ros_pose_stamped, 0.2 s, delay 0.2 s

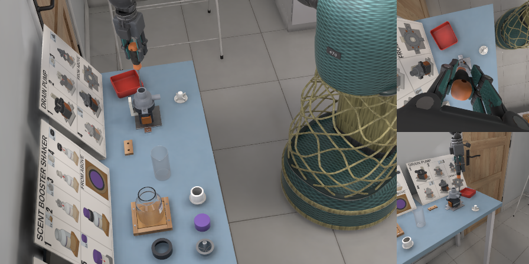R 779 -358 252, -8 -3 -100, -46 89 1, 31. Camera 1584 916 1433, -43 -53 -73, -73 68 -6
pose: {position: {x: 0.7790, y: -0.3583, z: 0.2517}, orientation: {x: 0.239, y: -0.970, z: 0.005, w: 0.042}}
gripper: {position: 0.0309}

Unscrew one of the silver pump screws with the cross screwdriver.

pose: {position: {x: 0.7862, y: -0.3635, z: 0.2494}, orientation: {x: 0.646, y: -0.762, z: 0.016, w: 0.034}}
gripper: {position: 0.0003}
